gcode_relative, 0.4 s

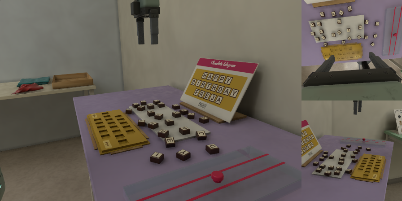R 583 245 320, 0 0 -100, -1 -100 0, 110. Camera 325 -421 322, 35 90 -27, 93 -38 -4

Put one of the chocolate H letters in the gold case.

G91 G1 X13.2 Y15.7 Z-43.7 A0.0 B0.1 C7.0 S35.7
